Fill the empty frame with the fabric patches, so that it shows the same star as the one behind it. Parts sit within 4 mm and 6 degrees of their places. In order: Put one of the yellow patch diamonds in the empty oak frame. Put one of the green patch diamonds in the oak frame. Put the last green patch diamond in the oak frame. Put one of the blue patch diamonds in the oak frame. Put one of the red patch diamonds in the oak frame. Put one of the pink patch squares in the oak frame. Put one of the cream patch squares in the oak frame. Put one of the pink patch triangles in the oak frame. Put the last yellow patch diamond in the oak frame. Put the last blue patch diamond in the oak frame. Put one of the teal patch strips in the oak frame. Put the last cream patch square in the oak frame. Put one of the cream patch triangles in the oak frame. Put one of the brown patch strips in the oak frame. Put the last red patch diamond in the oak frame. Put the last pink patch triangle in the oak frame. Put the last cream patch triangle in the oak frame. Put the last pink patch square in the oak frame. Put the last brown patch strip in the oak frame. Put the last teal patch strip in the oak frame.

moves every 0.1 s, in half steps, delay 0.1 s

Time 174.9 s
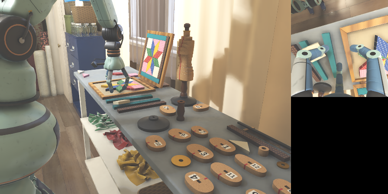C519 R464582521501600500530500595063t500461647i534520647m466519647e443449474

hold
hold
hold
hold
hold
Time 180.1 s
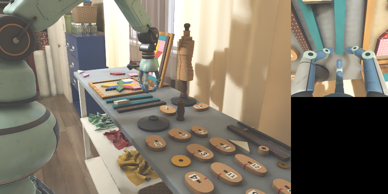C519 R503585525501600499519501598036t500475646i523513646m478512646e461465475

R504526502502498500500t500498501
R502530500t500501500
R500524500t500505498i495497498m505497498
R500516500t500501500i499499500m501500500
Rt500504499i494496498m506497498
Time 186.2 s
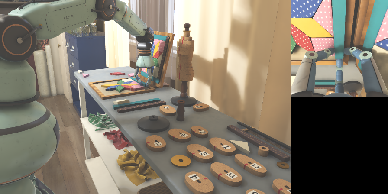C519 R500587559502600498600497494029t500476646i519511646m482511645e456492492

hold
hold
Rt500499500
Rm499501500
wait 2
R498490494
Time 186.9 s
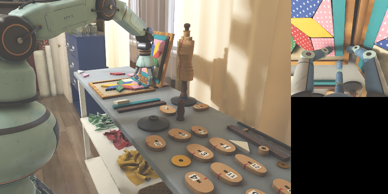C519 R500587559502600498600497493043t500470646i526514646m475514646e456492492

R491478484t500493500i506504500m494504500
R478472459498498500500t500483500i514509500m485509500
R463476431494494500500
R453482410488488498500t500490500i510506500
R446490398484482497500
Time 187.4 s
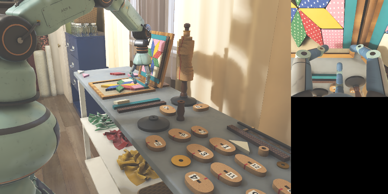C519 R495583550503600496600497496068t500457646i536521646m464521647e455478488

R444496392482480497500
R444498394480482497500
R444502396480482495500
R448506402484482495500
R457508418488488496500
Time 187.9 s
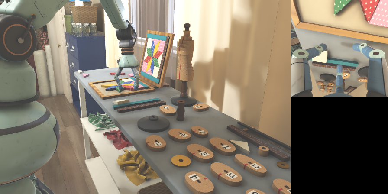C519 R480581522509598482599494514077t500454646i540523646m460523646e447458479

R468506439492494498500
R478506459
R489504476
R496502488
R498500496
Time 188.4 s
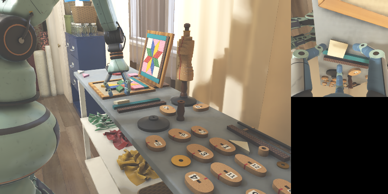C519 R472583506512597478598493520077t500454646i540523646m460523646e444451475

hold
hold
R500508500
R502518500
R504526498502500500500
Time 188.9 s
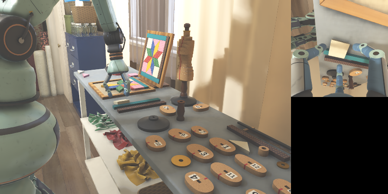C519 R472584506512597477598493520077t500454646i540523646m460523646e444451475

R504530496i499500500
R502524494t500503500i497498500m503498500
R502516496
Ri497498500m503498500
Rt500501500i500500501m500500501
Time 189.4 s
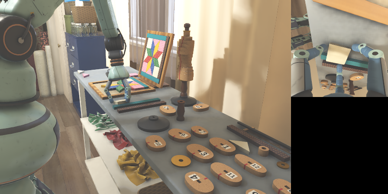C519 R473590505511597478598493520072t500456646i538522646m462522646e447455477

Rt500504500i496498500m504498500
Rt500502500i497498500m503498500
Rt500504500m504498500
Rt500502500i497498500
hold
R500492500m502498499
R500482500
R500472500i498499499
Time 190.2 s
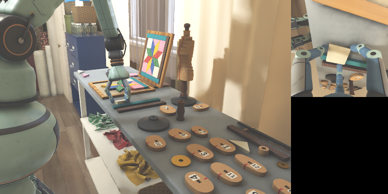C519 R473590505512597478598493520066t500459647i535520647m464521647e447455477

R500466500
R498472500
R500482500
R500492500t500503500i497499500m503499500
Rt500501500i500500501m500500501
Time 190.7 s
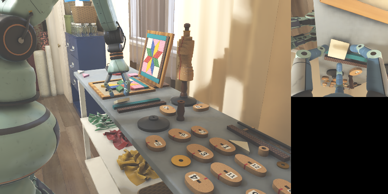C519 R473583505512597478598493520063t500460647i534519646m466519646e445450474

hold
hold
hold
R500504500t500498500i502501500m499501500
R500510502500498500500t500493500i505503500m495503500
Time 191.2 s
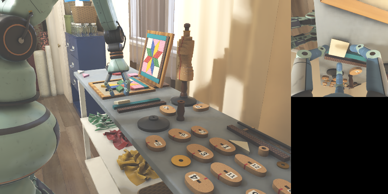C519 R473582505512597478598493520063t500461647i534520647m466519647e445450473

R500516502
R500520500
R502524496i502501500
R504524494t500501500i498499500m502499500
R504522494t500503499i496498499m504498499
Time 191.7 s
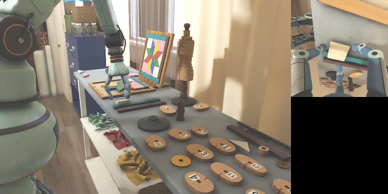C519 R473587505512597478598493521074t500454647i539522647m461522647e446453476

R502516496t500501500i499500500m501500500
R502508500t500501500
R500502500
Ri501500500
Rt500505500i497498500m503498500
Rt500502500i497498499m503498499
